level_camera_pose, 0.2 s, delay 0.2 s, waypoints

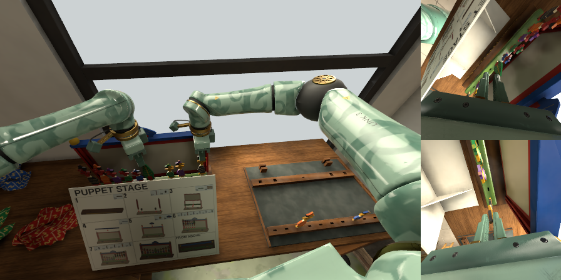R -31 460 395, 0 100 -1, -13 1 99, 11. L -233 422 340, -1 100 0, -57 0 82, 11. Base. Camera 684, 0 69 72, 100 0 0
R492615349500600499487501599011 L442606335499600500443500582011 B500500500

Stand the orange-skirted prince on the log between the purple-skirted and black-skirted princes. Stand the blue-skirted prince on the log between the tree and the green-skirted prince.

R492613349500600500488500599011 L443605335499600499443500582040
